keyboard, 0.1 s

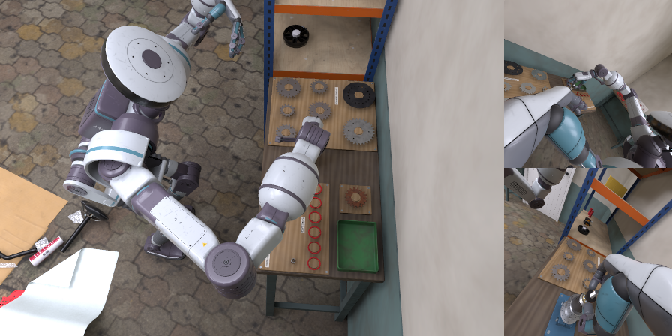R 159 1395 845, 1 100 0, 26 0 97, 16, tips 24 33 133, 26 84 135, 9 55 93. L -150 1190 1128, -52 32 -80, -86 -19 48, 119, tips 21 14 152, 30 -130 154, 6 -130 154. Base. Camera 2341, -2 88 48, 100 2 0

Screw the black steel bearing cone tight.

R> f1 w1 q9
